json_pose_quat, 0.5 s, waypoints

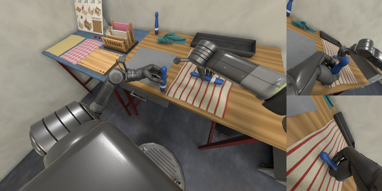R 598 68 826, 7 -36 -93, 98 19 0, 19, tips 15 27 124, 21 60 126, 5 63 125, -12 61 122, -28 58 109. L 417 210 889, 16 -95 -26, -99 -17 1, 18, tips 15 -29 124, 21 -60 125, 4 -64 125, -12 -62 121, -28 -59 109. Base. Head 40 49. Camera 138 52 1239, 35 42 -84, 63 -76 -11
{"right": {"position": [0.598, 0.068, 0.826], "rotation": [0.145, 0.625, 0.758, -0.120], "gripper": 0.019, "thumb": [0.015, 0.027, 0.124], "index": [0.021, 0.060, 0.126], "middle": [0.005, 0.063, 0.125], "ring": [-0.012, 0.061, 0.122], "little": [-0.028, 0.058, 0.109]}, "left": {"position": [0.417, 0.210, 0.889], "rotation": [0.393, 0.609, -0.510, 0.463], "gripper": 0.018, "thumb": [0.015, -0.029, 0.124], "index": [0.021, -0.060, 0.125], "middle": [0.004, -0.064, 0.125], "ring": [-0.012, -0.062, 0.121], "little": [-0.028, -0.059, 0.109]}, "base": [0.000, 0.000, 0.000], "head": [0.701, 0.863]}

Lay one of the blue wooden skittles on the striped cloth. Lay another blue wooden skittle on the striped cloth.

{"right": {"position": [0.599, 0.068, 0.821], "rotation": [0.147, 0.622, 0.759, -0.122], "gripper": 0.005, "thumb": [0.016, 0.032, 0.123], "index": [0.021, 0.057, 0.125], "middle": [0.005, 0.061, 0.125], "ring": [-0.012, 0.059, 0.121]}, "left": {"gripper": 0.004, "thumb": [0.014, -0.046, 0.119], "index": [0.020, -0.051, 0.122], "middle": [0.004, -0.059, 0.123], "ring": [-0.013, -0.060, 0.120], "little": [-0.027, -0.059, 0.109]}}
